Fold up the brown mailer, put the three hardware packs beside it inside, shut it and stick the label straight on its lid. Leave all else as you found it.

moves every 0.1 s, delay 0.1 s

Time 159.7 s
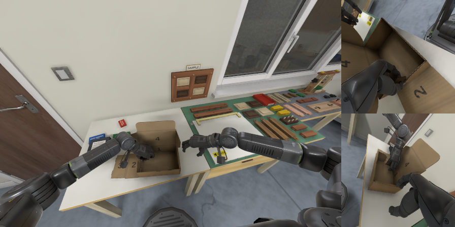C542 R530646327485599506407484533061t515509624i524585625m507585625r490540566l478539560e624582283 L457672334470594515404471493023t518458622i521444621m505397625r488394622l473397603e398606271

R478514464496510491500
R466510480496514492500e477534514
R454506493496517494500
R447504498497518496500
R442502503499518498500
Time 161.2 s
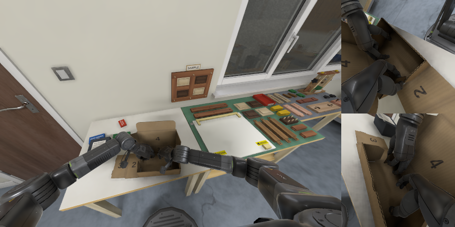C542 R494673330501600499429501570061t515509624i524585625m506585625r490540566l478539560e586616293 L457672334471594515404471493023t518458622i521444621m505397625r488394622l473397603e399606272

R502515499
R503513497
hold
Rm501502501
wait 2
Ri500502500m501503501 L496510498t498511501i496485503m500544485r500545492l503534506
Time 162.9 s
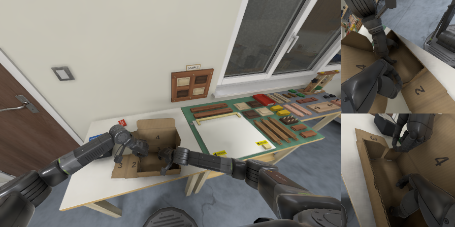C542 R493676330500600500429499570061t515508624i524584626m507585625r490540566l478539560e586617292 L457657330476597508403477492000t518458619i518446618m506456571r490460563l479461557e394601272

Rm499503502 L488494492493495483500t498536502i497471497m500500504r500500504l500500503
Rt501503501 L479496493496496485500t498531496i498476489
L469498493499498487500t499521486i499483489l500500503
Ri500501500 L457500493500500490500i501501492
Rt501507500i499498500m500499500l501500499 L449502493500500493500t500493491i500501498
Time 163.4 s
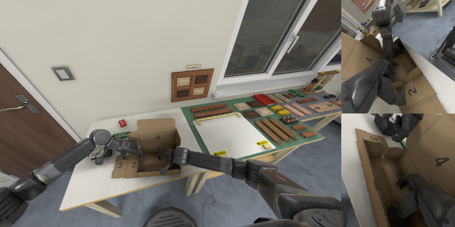C542 R493675330500600500429500570064t514508625i525589626m506584625r490540566l478539560e586617292 L448655325502600501401502487030t517485612i516424608m506456574r490460566l479461560e386601260

Rt501515499i499493500m500494499r500501498l501500498 L448508492500501495500t500497497i500504500
Rt502526497i498488500m500489498r500500497l501500497 L451516491500502496500t500496499i500502500
Rt503530496i499486500m500487498 L458527491500502497500t500496499i501505499m500500499r500500499l500500499
R505513498t503526496m500494499r500500497l501500497 L467536493500502498500t501487496i502512495m500500497r500500497l500500497
Rt502511498i500489499m500502500r500500497 L481540496t500499500i500501500m500500501r500499500l501500500
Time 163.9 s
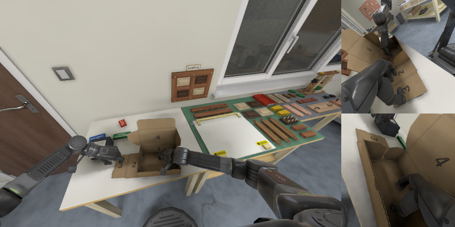C542 R493675330500600500429500570041t515523623i524586626m506573623r490540563l479539557e586617292 L424663320510599501401511489020t516479606i517430607m506456574r490460566l478461559e380599249

Rt499484502i500495500m500508502r500500502l500500503 L494537499t500495499i500504499m500500499r500500499l501500499e510511506
Rt499476503i500501500m500512502r500501504l500501503 L501523501500501501500t500505502i499493503m500500502r500500502l500500502
Rt499476503 Ll500500501
Rt498474502i500502500m500507501r500500502l500500502
Rt498473501m500505501
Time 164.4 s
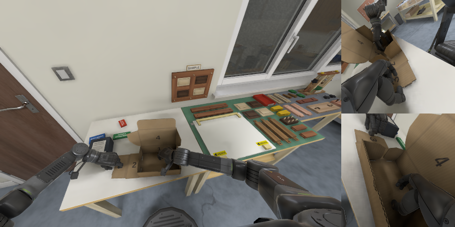C542 R493676330498600501429498570043t516525623i524584625m506582625r490541565l479540559e587617291 L421676320511599501401511491019t517477606i517429608m506457574r490460566l479461560e384604250

Rt498472500m501505501 Lt500501500
Rt498472500
Rt498475499i500501500
Rt498478498m500505501 L502499500
hold
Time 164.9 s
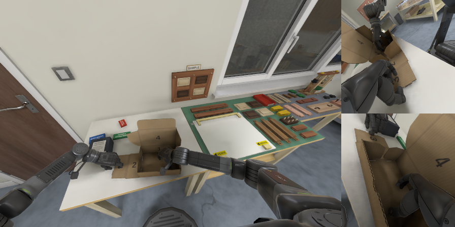C542 R493676330500600500429500570070t515500624i524585625m507585624r490540566l479539560e586617292 L421676320511599501401511491020t517478606i517428608m506457574r490460566l479461560e384604250

Rt500507501
Rt501516502
Rt501518502i499497501m500502502
Rt501519501m500500502
Rt501519500i499495500 L501503502
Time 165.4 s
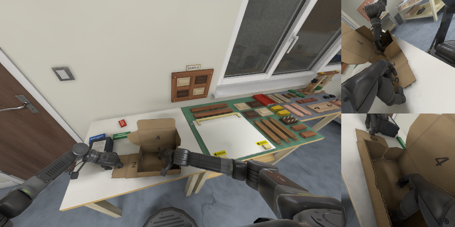C542 R493676330499600501429498570075t514498624i524588625m506588625r490540566l479539560e587617291 L421676320511599501401511491020t517478606i517428608m506457574r490460566l479461560e383604250

Rt502518500i500494500m500499502 L502509502
Rt502518500 L502512502
Rt502516500m500498502 L502510501
Rt501515500m500498502 L503506501
Rt501514500m500497502 L505502501
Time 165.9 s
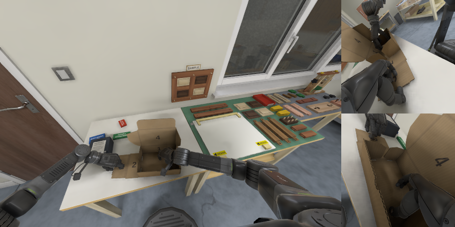C542 R493676330499600501429499570061t515509624i524583625m506587625r490540566l479539560e586617292 L421680320511599501401511491020t517478606i517428608m506457574r490460566l479461560e385605251

Rt501512500 L506500502
Rt501510500i500502500 L507500502
Rt501508500m500497501 L507499502
Rt501506500m500497501 L507497501
Rt501504500i500501500 L507493502500501498500t499497499
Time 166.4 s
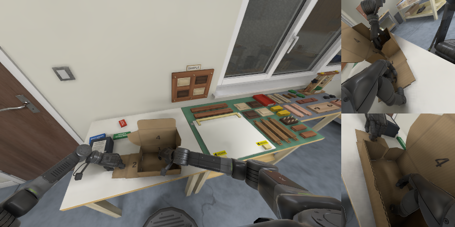C542 R494676330500600501429499570055t515515624i524584625m506586626r490540566l479539560e587617292 L423680320510599501401510490023t517480607i517428608m506457574r490460566l479461560e386606251

Rt501502500m500497501 L507487503500501494500
Rt501501500 L509481504501500490500
Rt501500501 L512478504501500488500t498494497
Rt501499501 L516478503501501487500
Rt501498501 L516480503501500487500t500499499
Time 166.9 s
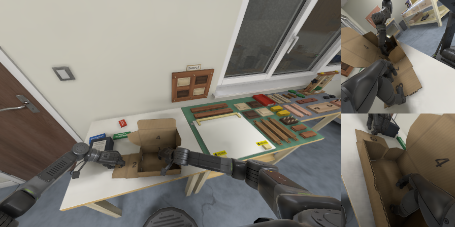C542 R493676330499600501429499570055t515514624i524584625m506585626r490540566l479539560e587617292 L426672321523597502403523491020t516477606i517428608m506457574r490460566l479461560e385605250

Rt501497500m500497500 L516484502501500490500
Rt500496500 L517489502500500493500t501502501
Rt500495500 L518493502499500498500t500501501
Rt500494500 L518496502499500503500
Rt500493501 L515502502500500506500
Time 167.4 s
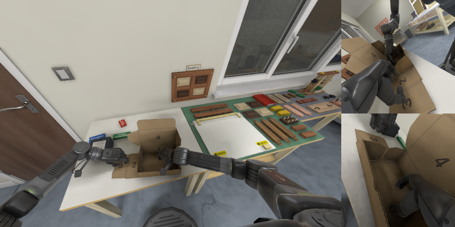C542 R493676330500600501429499570056t515513624i524584625m506585625r490540566l479539560e586617292 L434666322535594503407535491020t517478606i517428608m506457574r490460566l479461560e386607250

L510512501500500505500
Rt500492501 L511507502500500505500e501499505
Rt500491500 L516490504499500508500
Rt500490500 L522473507499500511500
Rt500489500 L528470507499500511500
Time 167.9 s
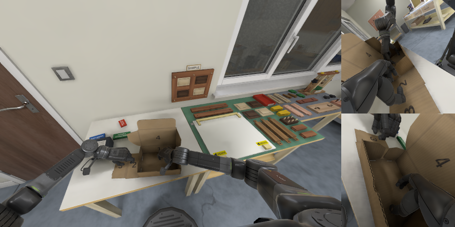C542 R493676330500600500429500570056t515513624i524584625m506584625r490540566l479539560e586617292 L442665323523597502403523491020t517478607i517428608m506457574r490460566l479461560e387606252

Rm500500501 L533472506499500509500
Rt500488500 L537475505500500507500
L526480504500500504500
Rt499487500 L502490501
Rt499486500m500501501 L477497498
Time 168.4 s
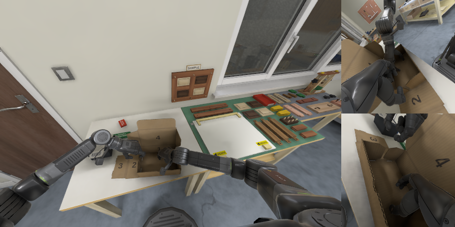C542 R493676330500600500429500570056t516512624i524584625m506584625r490540566l479539560e586617292 L454653325510599501401511491020t517478607i517428608m506457574r490460566l479461560e387602260

Rt499485499 L459499496
L451494496
Rt499485499m500502501 L451487496
Rm500502501 L454483496e483481487
Rt500494499 L455483497
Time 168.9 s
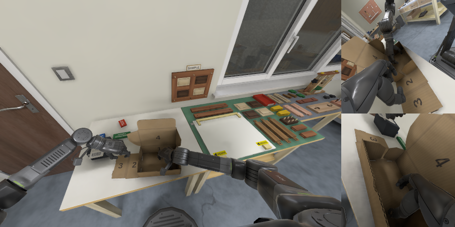C542 R493676330499600501429499570066t515504624i524585625m506584625r490540566l479539560e586617292 L433650323511599501401511491020t517478607i517428608m506457574r490460566l479461560e381597253

Rt500495499m500502501 L455488495
Rt500498500 L453495492
Rt500501500 L463500492
Rt500503500 L481501496
Rt500504500 L496500500
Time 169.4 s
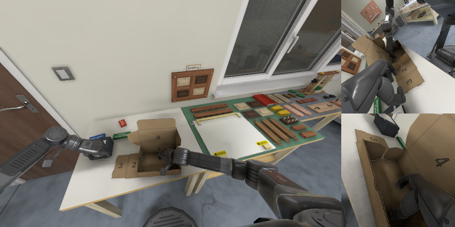C542 R493676330499600501429499570070t515500624i524586625m506585625r490540566l479539560e587617291 L412646320511599501401511491020t517478607i517428608m506457574r490460566l479461560e375590247

Rt500506500
Rt500507500
Rt500508500i500497500
Rt500509501i500496500
Rt500510501
Rt500512501i499496500m500498502 L500501502
Rt500513500i499496500
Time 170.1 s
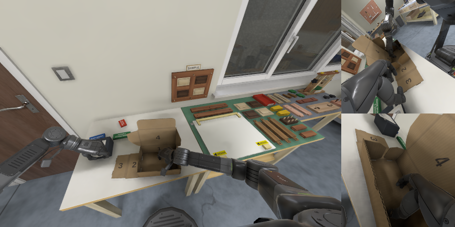C542 R493676330499600501429499570069t515502624i524586625m506587625r490540566l479539560e587617292 L411646320511599501401511491020t517478607i517428608m506457574r490460566l479461560e375590246

Rt501514500 L501500501
Rt501514500m500497502
Rt501513500
Rt501512500i501501500 L502503501
Rt501511500i501502500m500497501 L510518502
Rm500497501 L518535503
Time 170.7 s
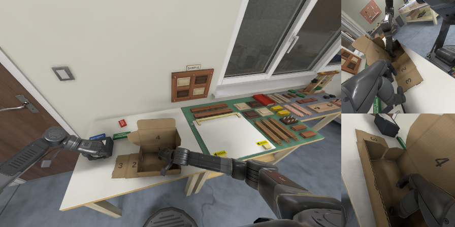C542 R493676330500600501429499570060t515509624i523583625m506586626r490540566l479539560e587617292 L411647320511599501401511491020t517478607i517428608m506457574r490460566l479461560e375590247

Rm500496501 L521543504
Rt501507500i500501500 L518543505
Rt501506500 L513539505e513516509
Rt501504500 L508535504
L504530505
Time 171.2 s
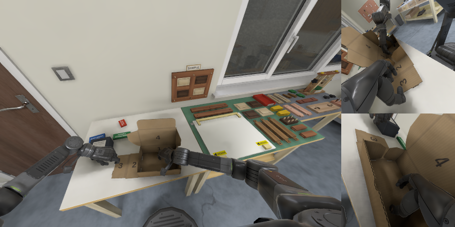C542 R493675330500600501429499570057t515513624i524585625m506586626r490540566l479539560e586617292 L419667321511599501401511491020t517478607i517428608m506457574r490460566l479461560e381600250

Rt501503500m500496500 L503526504
Rt500502500 L502519503
Rm500496500 L502513502
Rt500501501 L501508501
L502505501
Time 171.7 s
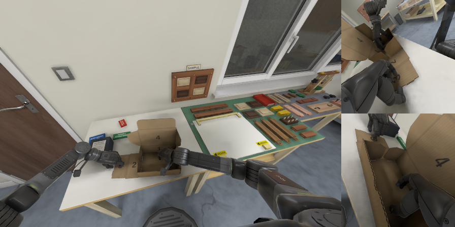C542 R493676330500600501429499570058t515512624i524585625m506585625r490540566l479539560e586617292 L421679323511599501401511491020t517478607i517428608m506457574r490460566l479461560e386605253

Rm500496501 L502503501
Rt500500501
hold
Rt500499500
Rt500498500
Lt500501500
Rt500497500 L501501501
L503501501
Rt500497500 L505501501
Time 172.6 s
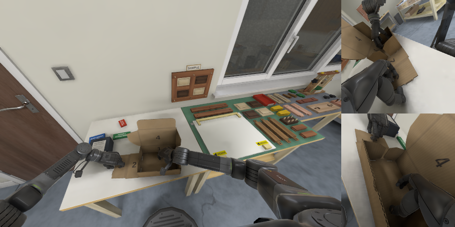C542 R493675330500600501429499570058t515511624i524585625m506585625r490540566l479539560e586617292 L421680323511599501401511491020t517478606i517428608m506457574r490460566l479461560e387606254

Rt500496500 L507501501
L507500501
L507499501
Rt501496500 L507497501
Rt501496500 L507493501500500498500
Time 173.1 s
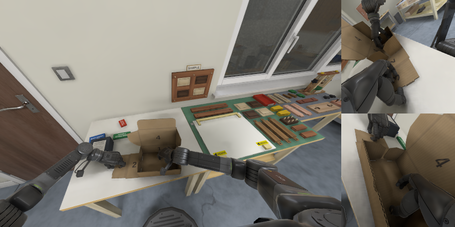C542 R493676330500600501429499570059t515510624i524585625m506584625r490540566l479539560e587617292 L422680323510599501401510491022t517480607i517428608m506457574r490460566l479461560e388606254

Rt501496500m500498500 L506487502500500494500t499497499
Rm500499500 L507481503501500490500t499496499
Rt501496501 L511478503501501488500t499495498
L516477503501501487500t498494498
Rt501495501m500499501 L521479503501501487500t498493497
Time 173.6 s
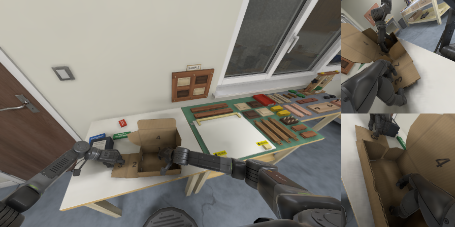C542 R494676330500600501429499570059t515510624i524585625m506584625r490540566l479539560e587617292 L424674324521598502403521491025t518482608i517428608m506457574r490460566l479461560e387606253

L525484503501500489500t498492497
Rm500500501 L528490503500501492500t497491498e504504502
Rt501494500 L530497502500501496500t497491498e504503504
L530503502499501501500e504503504
Rt501492500 L524513502499501504500t497496500
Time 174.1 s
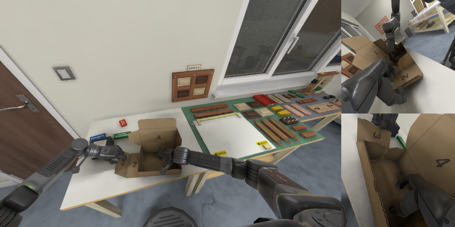C542 R494675331500600501429500570058t515511624i524585625m506585625r490540566l479539560e587617293 L432664325534594504406534491018t518476604i517428608m506457574r490460566l479461560e387605253

L515522503499501504500t497503502
Rt501491500 L508518503t498505503
Rt501491500 L503509501t499503503
Rt501490500 Lt500503503
Lt501503502
